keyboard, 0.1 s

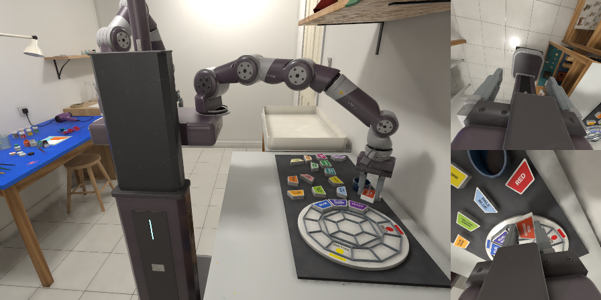R 435 444 690, -1 100 0, 81 1 -59, 36. L -282 320 1253, 0 100 0, 99 0 -11, 94. Base. Camera 1342, -1 38 92, 100 4 0

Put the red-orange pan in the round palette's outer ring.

R> s1 x10 L> s1 B -26 0 0.0
